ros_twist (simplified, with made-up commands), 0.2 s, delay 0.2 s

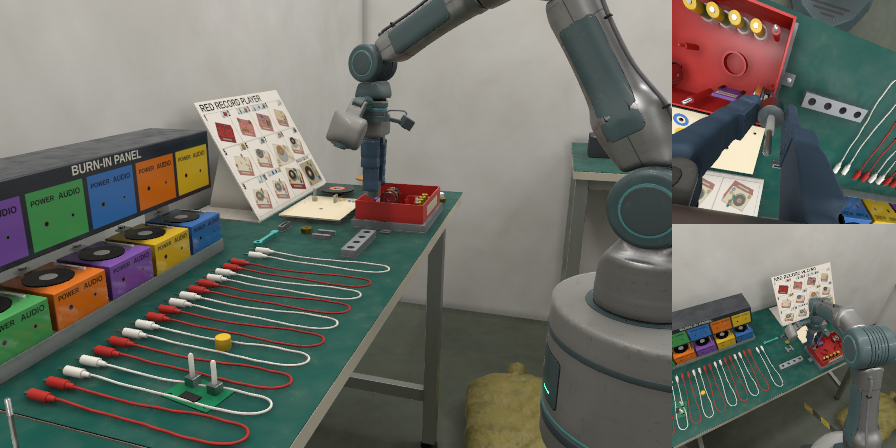R 530 -205 101, 0 3 -100, 8 100 3, 30. Base. Camera 272 995 382, 26 -92 -29, -96 -27 -1

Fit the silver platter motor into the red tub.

twist: {linear: {x: -0.061, y: -0.111, z: -0.035}, angular: {x: 0.00, y: 0.00, z: 0.00}}
gripper: {position: 0.000}
cmd_vel: {linear: {x: 0.000, y: 0.000}, angular: {z: 0.00}}
